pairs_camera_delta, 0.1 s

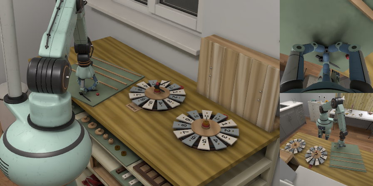R -272 -11 1901, 0 86 51, 75 34 -57, 12, tips 0 -14 132, 13 7 132, -12 6 132. Base. Camera 974, 0 -86 -51

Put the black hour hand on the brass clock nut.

grip=-12 thumb thumb_x=+0 thumb_y=+3 thumb_z=-1 index index_x=-3 index_y=-2 index_z=-2 middle middle_x=+5 middle_y=-2 middle_z=-2
